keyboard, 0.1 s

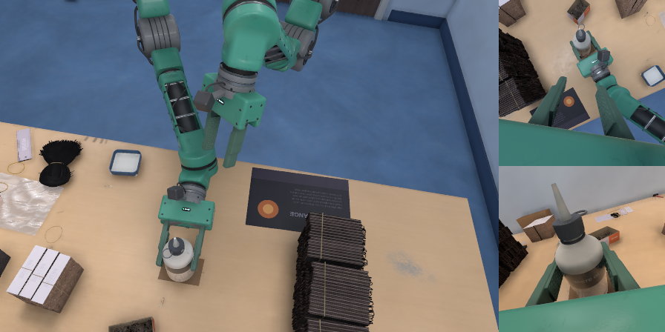R -87 721 241, -11 15 -98, -99 0 11, 58. L -13 541 389, -17 91 -39, -65 20 74, 52. Base. Camera 795, 7 82 56, 100 -8 0

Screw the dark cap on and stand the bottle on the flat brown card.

R> x9
